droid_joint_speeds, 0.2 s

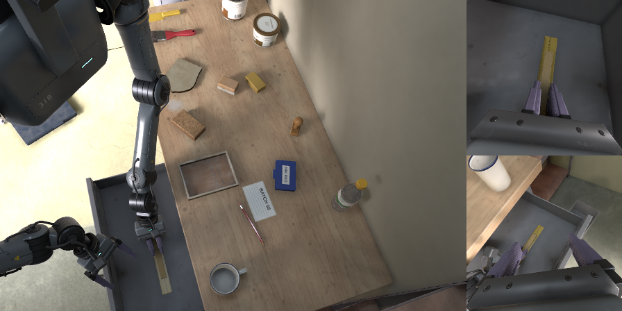R joints 45 66 -108 123 16 -54 -99, 375 -258 896, 62 4 -79, 6 -100 0, 94. L joints 16 -3 -76 49 12 -24 -146, 386 -137 691, 51 -40 -76, -61 -79 0, 18. Torso joints 545. Base. Camera 660 -250 2100, -17 37 -91, 82 57 7

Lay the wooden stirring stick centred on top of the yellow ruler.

[0.00, 0.00, 0.00, 0.00, 0.00, 0.00, 0.00, 0.00, 0.00, 0.00, 0.00, 0.00, 0.00, 0.00, 0.00, 0.68, 0.000, 0.000, 0.000, 0.00]
